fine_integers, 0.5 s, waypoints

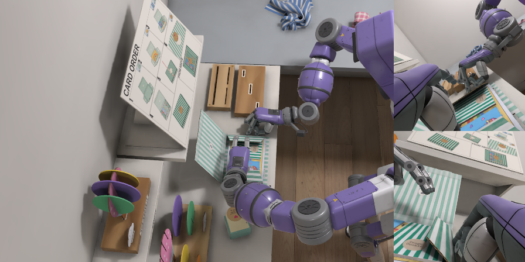R 548 -106 15, 64 29 -71, 77 -24 60, 0, tips 21 43 81, 18 45 124, 6 44 74, -10 40 66. L 553 23 55, 0 -47 -88, 0 88 -47, 84, tips 16 22 118, 21 -114 119, 5 -41 64, -13 -116 116. Base. Camera 475 878 1596, 14 -52 -84, -99 -11 -9
54816,-10621,1459,20536,17788,10678,0,2069,4323,8076,1760,4542,12364,583,4379,7439,-1015,4028,6630,55286,2303,5492,7,-30495,7548,8410,1614,2158,11757,2109,-11447,11921,531,-4056,6400,-1257,-11605,11641,0,0,0

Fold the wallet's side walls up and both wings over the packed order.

54676,-11323,1615,20545,17784,10655,0,2121,4424,8073,1533,5447,12617,584,4379,7431,-1013,4028,6620,55266,2691,5470,-1,-30439,7763,8305,1499,2079,11829,2108,-11398,11907,533,-4015,6444,-1266,-11607,11621,0,-1,0
